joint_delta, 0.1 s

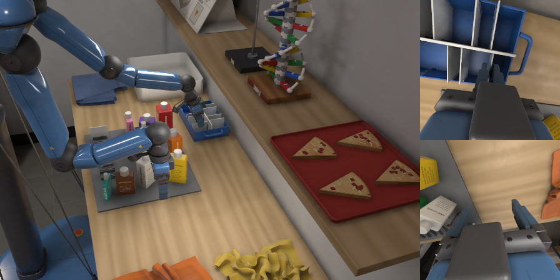R joints 13 4 110 0 -115 -13, 439 -299 152, 0 0 -100, 0 -100 0, 94. L joints -6 38 43 -3 -64 11, 701 166 70, 29 2 -96, 8 -100 0, 14. Torso joints 732. Base. Camera 282 -1353 1133, 24 77 -59, 96 -27 4

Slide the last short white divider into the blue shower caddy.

L498484563501453499500 B500500500
